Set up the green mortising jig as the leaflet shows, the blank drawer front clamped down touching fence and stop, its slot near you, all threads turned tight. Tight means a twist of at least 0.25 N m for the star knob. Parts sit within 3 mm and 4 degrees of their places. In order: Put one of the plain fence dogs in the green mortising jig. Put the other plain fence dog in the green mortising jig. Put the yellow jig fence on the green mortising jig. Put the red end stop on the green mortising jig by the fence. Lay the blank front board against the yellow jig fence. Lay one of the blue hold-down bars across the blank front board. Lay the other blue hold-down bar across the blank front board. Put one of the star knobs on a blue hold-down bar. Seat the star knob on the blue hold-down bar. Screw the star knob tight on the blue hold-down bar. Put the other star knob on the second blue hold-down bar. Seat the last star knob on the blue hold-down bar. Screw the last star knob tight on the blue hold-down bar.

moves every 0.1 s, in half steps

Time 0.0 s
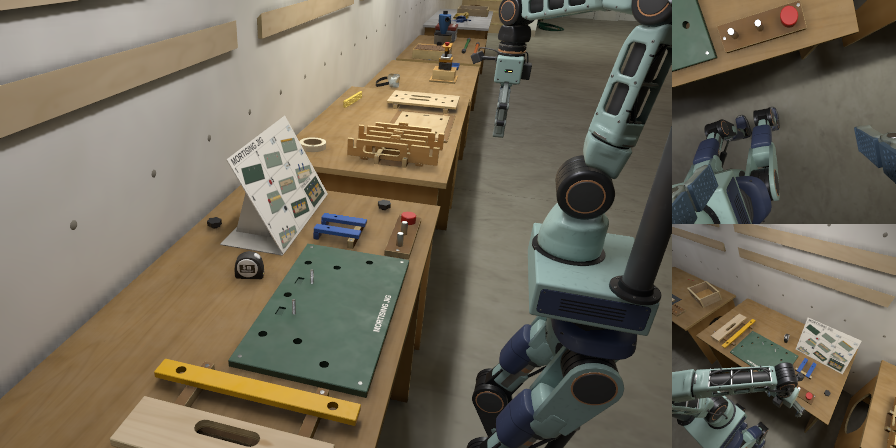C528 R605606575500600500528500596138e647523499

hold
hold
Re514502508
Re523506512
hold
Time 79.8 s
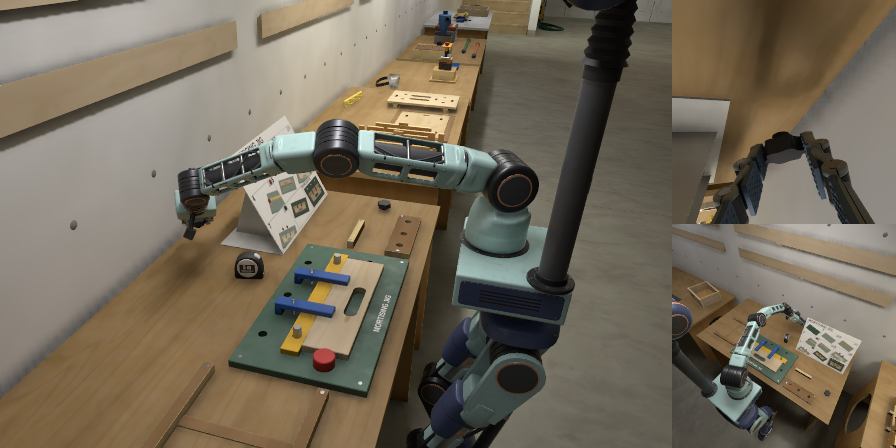C528 R409672567480567572404500473040e503595501

R523464406e521448427
R545470411e531436417
R568476423
R583484438
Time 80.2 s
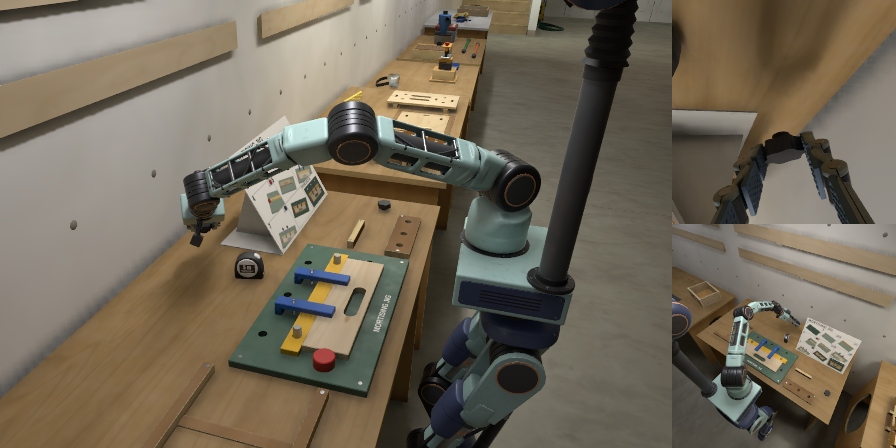C528 R420666549479567572404499472040e509581483

R594492450
R600496456
R602496461
R602496461
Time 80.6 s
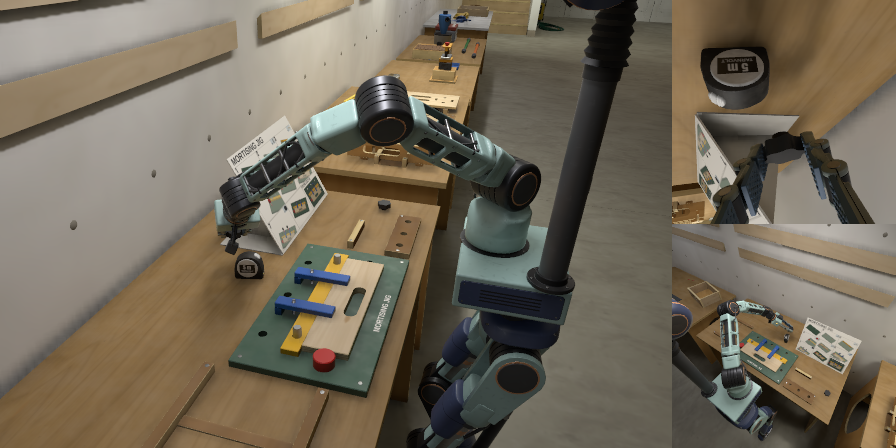C528 R442664539479567571404499472040e522566470

R600496460
R600498460e563462450
R602498461e566466452
R602498461e568468457
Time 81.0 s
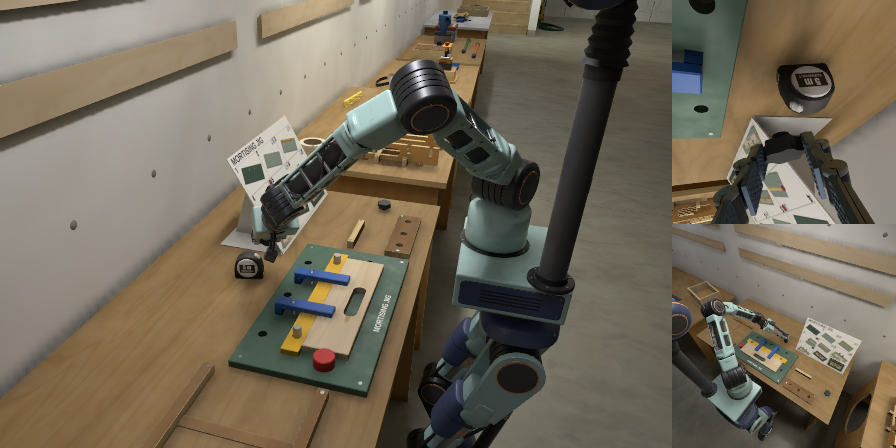C528 R464664531479567571404500472040e536557459

R600498460
R596500460
R590512462
R578526469
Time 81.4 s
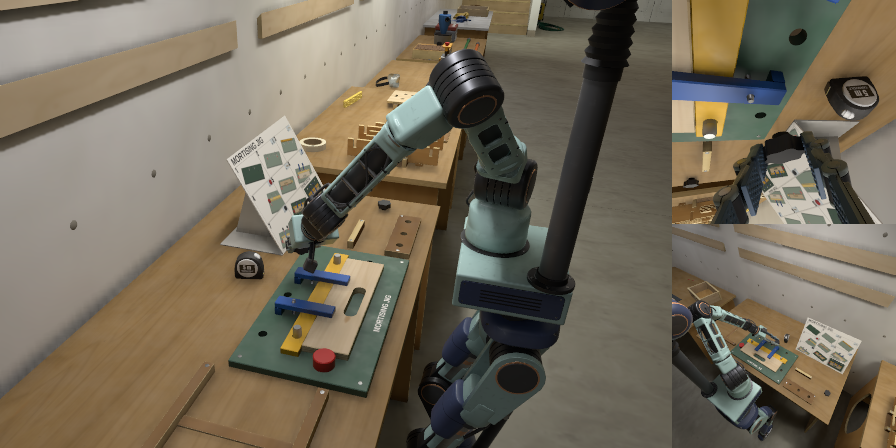C528 R485665522479567571404500472040e551552451

R549534481500500500500
R520530492
R505520498
hold
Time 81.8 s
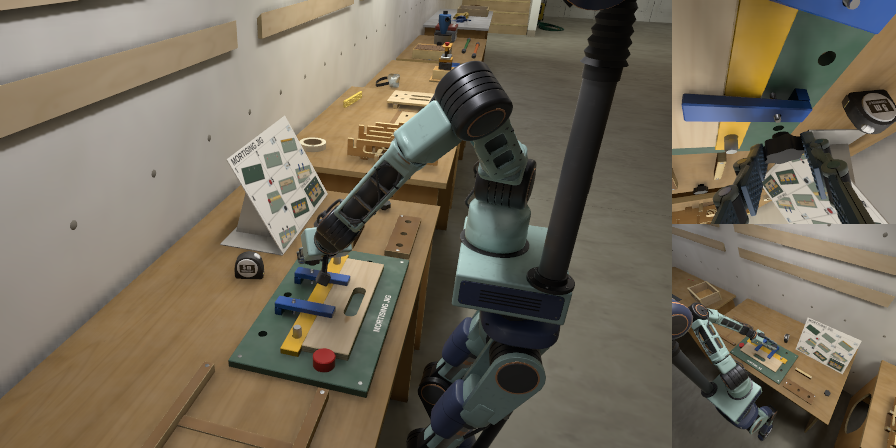C528 R490671521479567571404500472040e553555446

hold
hold
R498510499
R497520501499502497500
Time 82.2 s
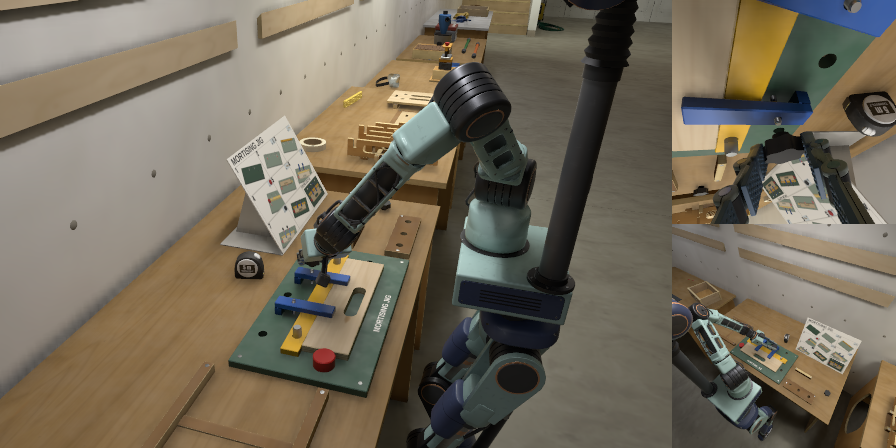C528 R490672521480567571404500473040e552556446

R499520502
R500512500
R501508498
R500508500
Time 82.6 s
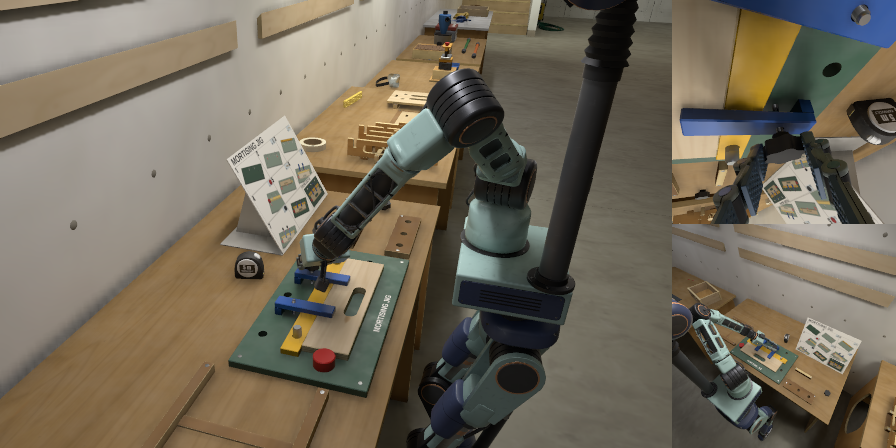C528 R490675521481567571404501473040e550558446

R499506502
R500504500
hold
hold
R500502500500500500518
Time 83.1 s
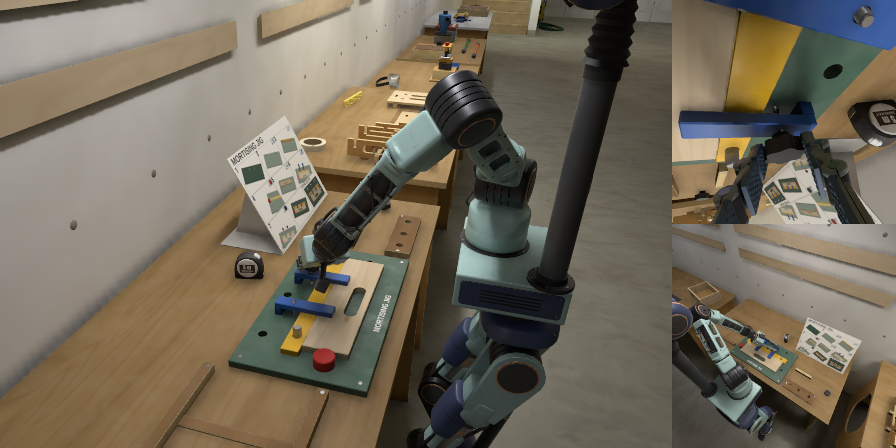C528 R490676521481568571404501473040e549558445

R500500500
hold
hold
hold
